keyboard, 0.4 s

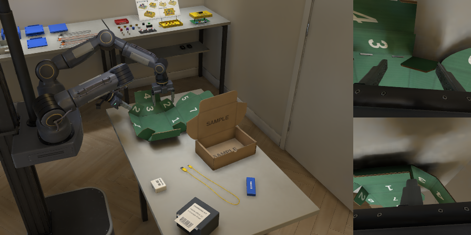R -279 1014 1650, 70 69 22, -29 0 96, 0. L -91 1015 1709, 3 100 1, 96 -3 29, 96. Base. Camera 1085, -1 55 84, 100 2 0

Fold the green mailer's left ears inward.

R> d15 r11 w4 i2 l5 L> a17 r11 s5 x30
